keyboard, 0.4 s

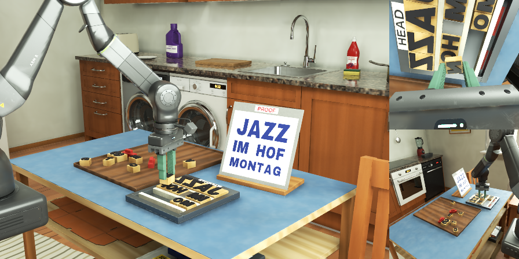R -85 456 1286, 0 100 0, -51 0 -86, 33. Base. Camera 530, 0 25 97, 100 1 0

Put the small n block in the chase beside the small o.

> d8 f5 s54 e11 x5
